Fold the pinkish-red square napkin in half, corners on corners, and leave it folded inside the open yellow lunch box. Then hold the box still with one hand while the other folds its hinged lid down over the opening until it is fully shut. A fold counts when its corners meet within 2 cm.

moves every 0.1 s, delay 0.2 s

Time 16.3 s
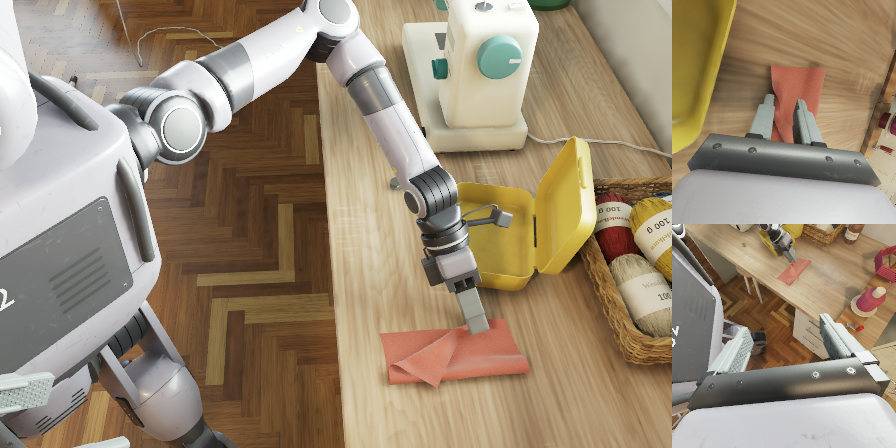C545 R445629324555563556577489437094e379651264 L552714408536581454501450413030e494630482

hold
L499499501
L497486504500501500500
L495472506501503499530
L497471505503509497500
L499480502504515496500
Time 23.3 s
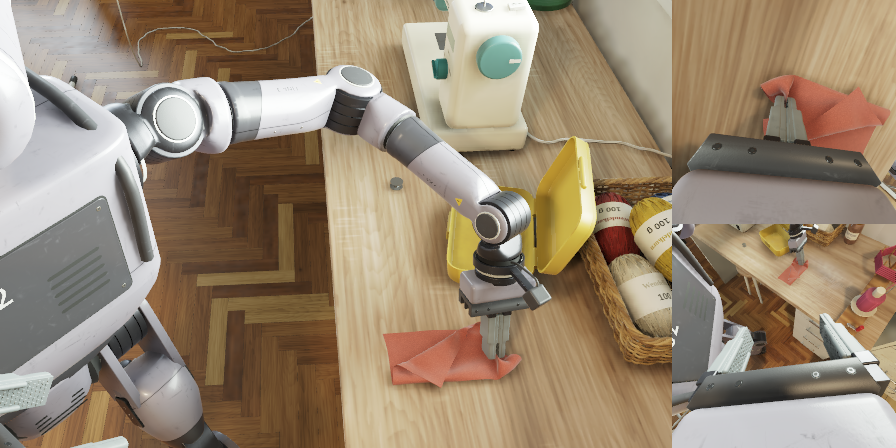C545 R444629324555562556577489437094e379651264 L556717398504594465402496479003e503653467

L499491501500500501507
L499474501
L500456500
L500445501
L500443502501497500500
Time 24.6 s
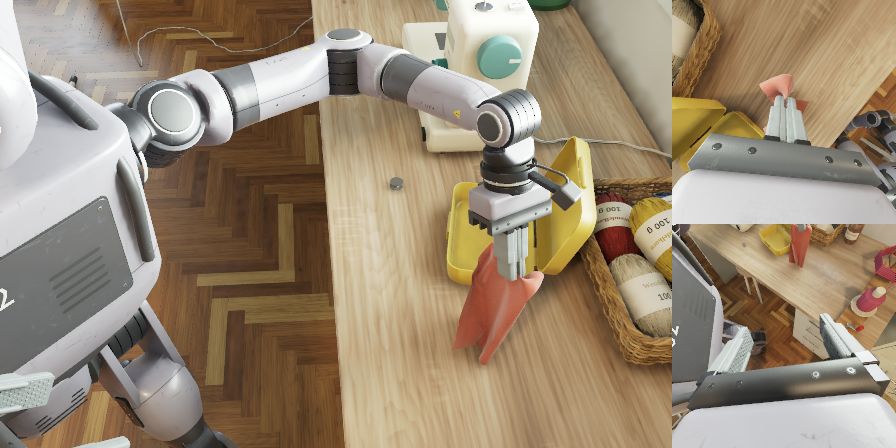C545 R445629324555563556577489437094e379651264 L557677404514594469413497450004e501640474

L502494513500481499500
L502495513501481500500
L502496513501480500500
L502496513500480499500
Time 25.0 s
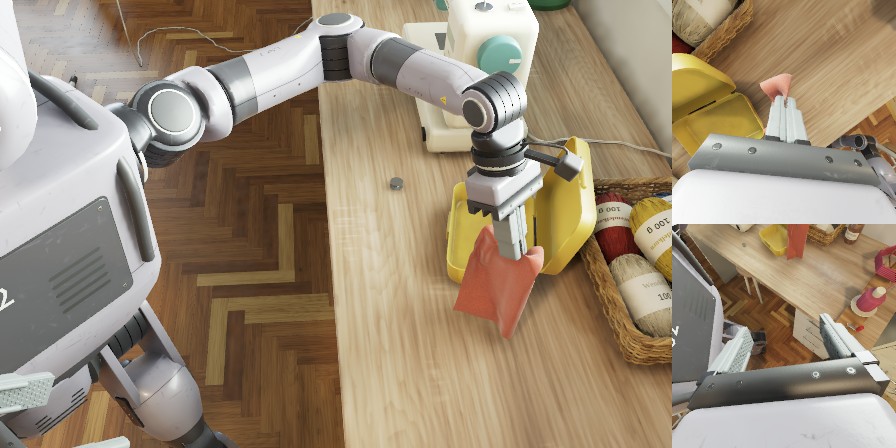C545 R445629324555563556577489437094e379651264 L558674409524594475431498428004e499636477

L502496514500481499500
L502496514501481499500
L502497514501481499500
L501497513500482499500
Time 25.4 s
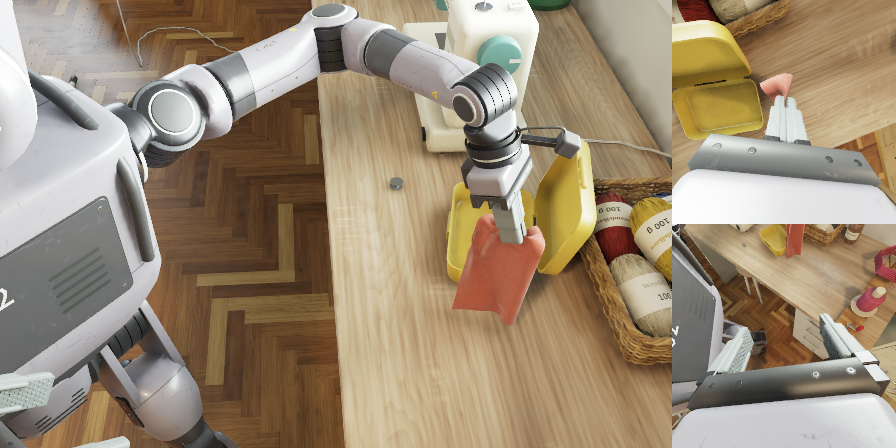C545 R445629324555563556577489437094e379651264 L559672415530594483454499411004e497634479

L501497511500484500500
L501498506500490500500
hold
hold
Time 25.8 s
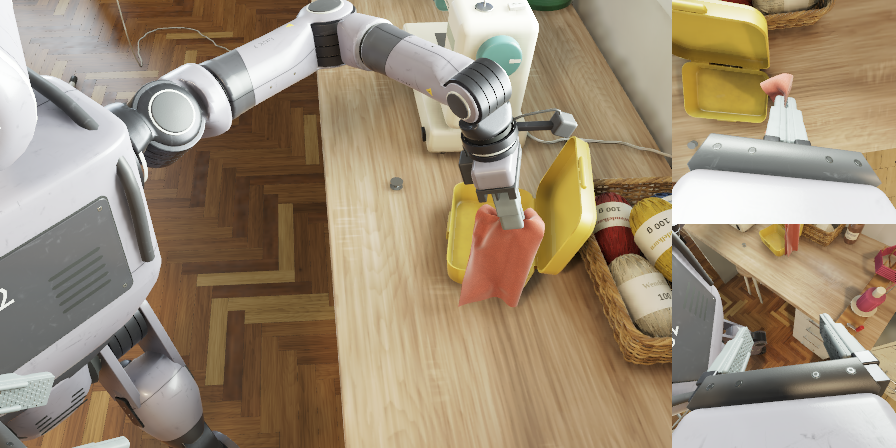C545 R445629324555563556577489437094e379651264 L559671420534594492479500402004e496632480

hold
hold
hold
hold
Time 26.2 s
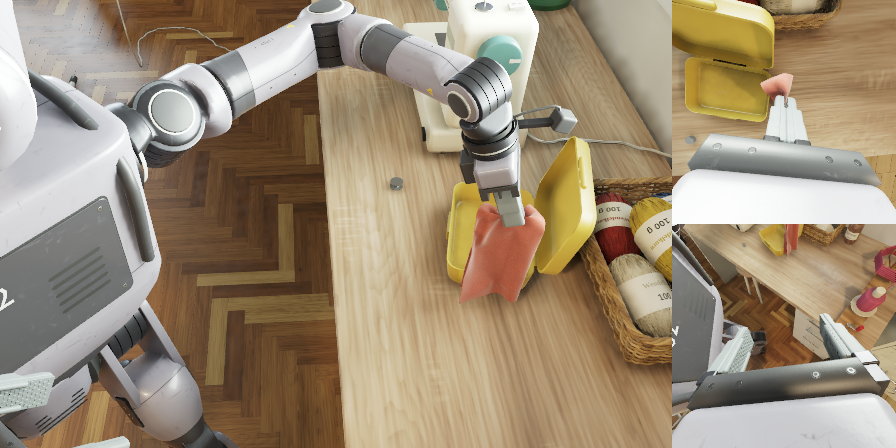C545 R445629324555563556577489437094e379651264 L560670421535594493482500402004e496633480

hold
hold
hold
hold
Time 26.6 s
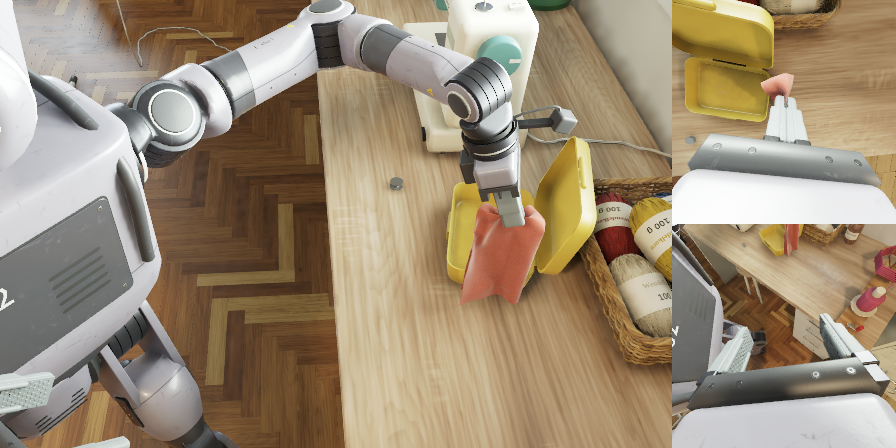C545 R445629324555563556577489437094e379651264 L560670421535594493481500402004e496633480

hold
hold
hold
hold
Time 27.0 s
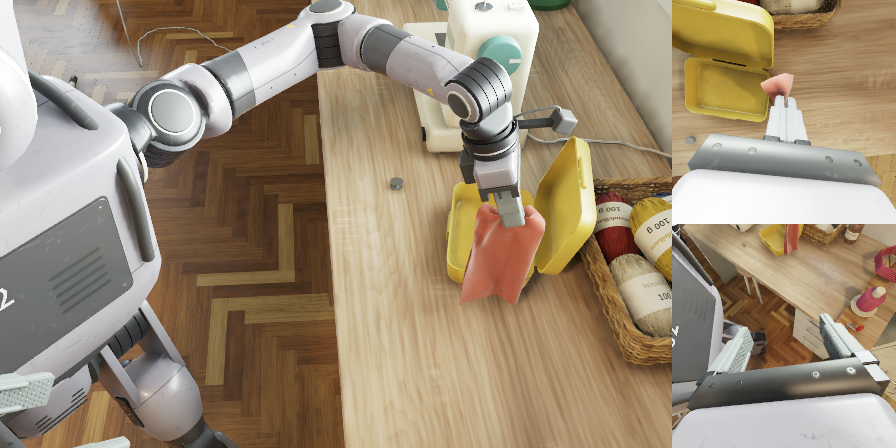C545 R445629324555563556577489437094e379651264 L560670421535594493481500402004e496633480

hold
hold
L501509512
L503517524
L505522532
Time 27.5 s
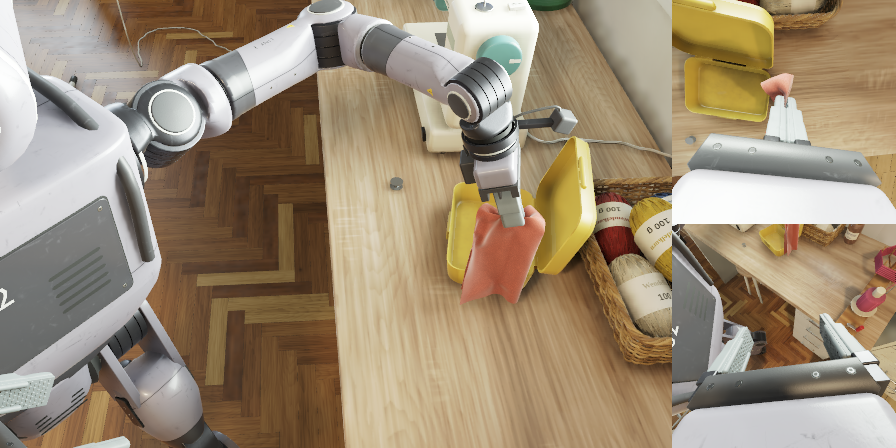C545 R445629324555563556577489437094e379651264 L560670421535594493481500402004e496633480

L506524534
L506525534500501501500
L505525535
L505525535
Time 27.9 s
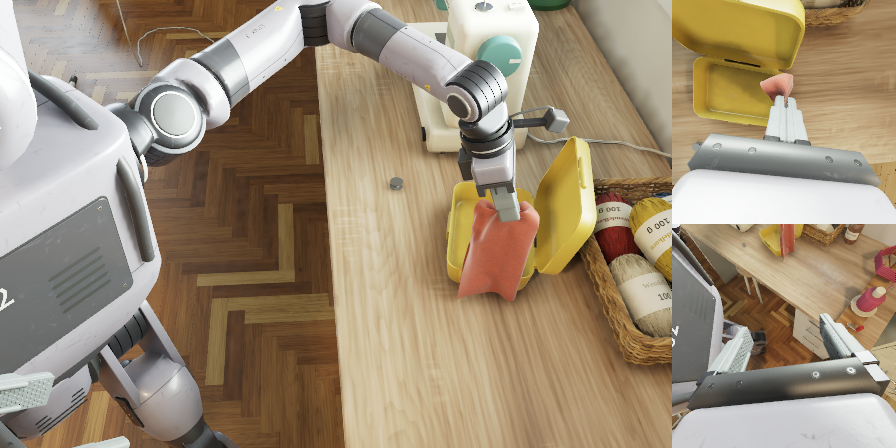C545 R445629324555562556577489437094e379651264 L562679432535594493481500402004e489624485

L506525535
L507525534
L506524533
L505524532
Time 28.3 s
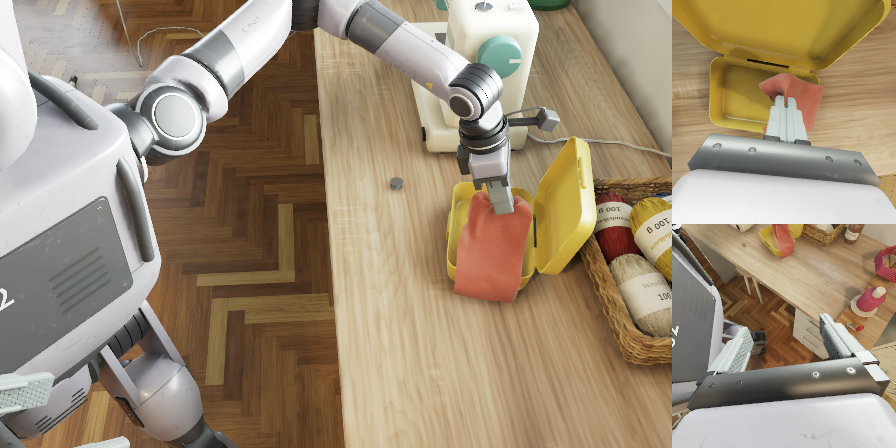C545 R445629324555562556577489437094e379651264 L564690447534594493480500402004e485620487

L505523531
L505523528
L505523526
L504523521
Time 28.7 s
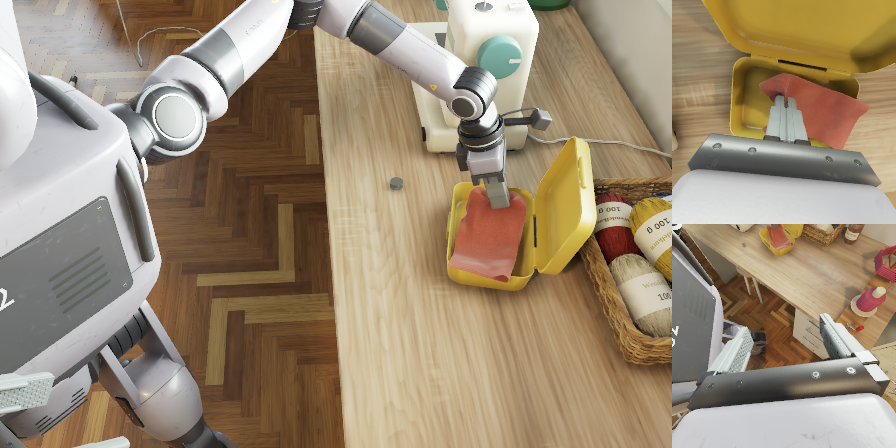C545 R445629324555562556577489437094e379651264 L567700461534594493480500402004e485620487

L503524515
L501522505
L499518498
L499510496
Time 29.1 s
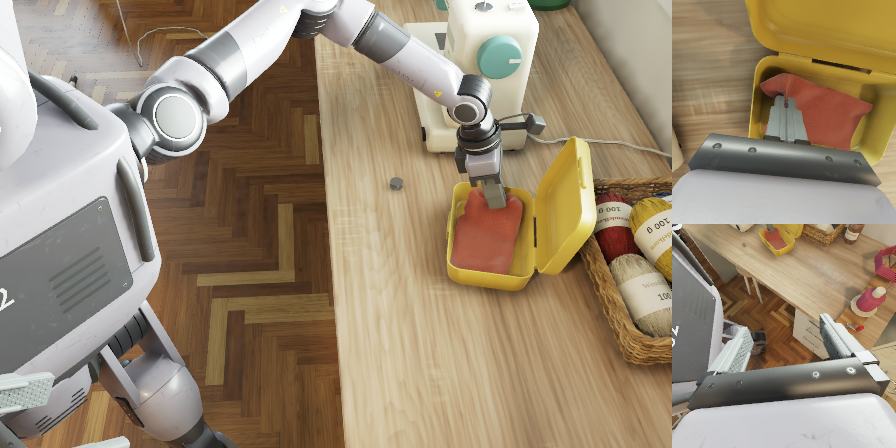C545 R445629324555563556577489437094e379651264 L569710470534594493480500402004e487624487

L499504498
hold
hold
hold
